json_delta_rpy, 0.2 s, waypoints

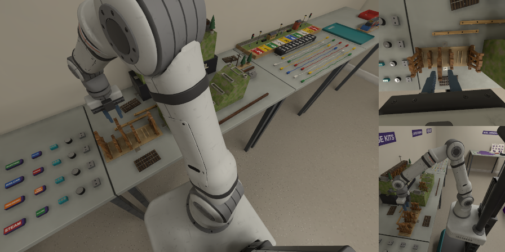R 485 190 187, -1 0 -100, 16 -99 0, 28. Base. Head -27 53. Camera -10 117 676, 53 -27 -80, -45 -89 0

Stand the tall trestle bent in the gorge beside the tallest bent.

{"arm": {"position": {"x": -0.8, "y": 7.2, "z": -4.0}, "rotation": {"roll": 0.4, "pitch": -0.2, "yaw": -3.0}}}
